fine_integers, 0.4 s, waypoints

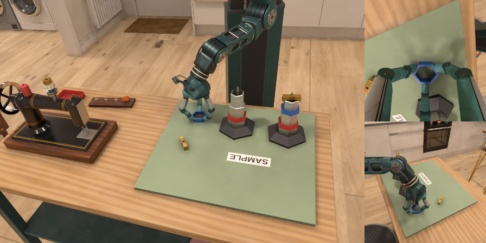R 308 -276 31, 0 -1 -100, -35 94 -1, 44, tips 0 -29 152, 27 16 152, -26 15 152. Base. Camera 1161 -284 713, -77 -5 -64, 3 99 -11
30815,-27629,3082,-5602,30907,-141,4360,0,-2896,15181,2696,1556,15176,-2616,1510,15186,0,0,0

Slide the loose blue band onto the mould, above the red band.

30980,-27360,5846,-5602,30906,-144,2893,0,-655,14166,-180,-72,13638,255,-115,13641,-23,0,1
